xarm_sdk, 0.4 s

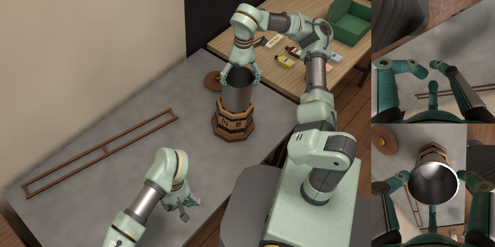R 333 -403 286, 0 0 -100, -42 91 0, 102, tips 0 -60 147, 52 29 147, -50 27 147. L 362 77 188, 0 0 -100, 28 96 0, 10, tips 0 0 146, 17 -9 108, -17 -10 108. Base. Camera 143 429 1131, 26 -54 -80, -92 -40 -3
right.set_servo_cartesian([333.1, -403.1, 286.0, 179.8, 0.2, -155.0])
right.set_gripper_position(609)
right.move_thumb(0.0, -60.2, 147.0)
right.move_index(51.7, 29.0, 147.1)
right.move_middle(-50.2, 27.2, 146.9)
left.set_servo_cartesian([361.7, 76.9, 188.5, 179.9, 0.2, 163.6])
left.set_gripper_position(60)
left.move_thumb(0.0, -0.4, 146.4)
left.move_index(16.8, -9.2, 108.0)
left.move_middle(-16.9, -9.6, 108.2)
base.move(0.0, 0.0, 0.0)

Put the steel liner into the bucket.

right.set_servo_cartesian([332.8, -403.3, 242.8, 179.8, 0.2, -154.9])
right.set_gripper_position(520)
right.move_thumb(-1.0, -46.2, 147.0)
right.move_index(37.7, 20.0, 147.1)
right.move_middle(-34.2, 14.2, 145.9)
left.set_servo_cartesian([361.9, 77.0, 188.4, 179.9, 0.2, 163.6])
left.move_thumb(0.0, -1.2, 146.5)
left.move_index(16.7, -9.1, 108.1)
left.move_middle(-17.0, -9.6, 108.1)
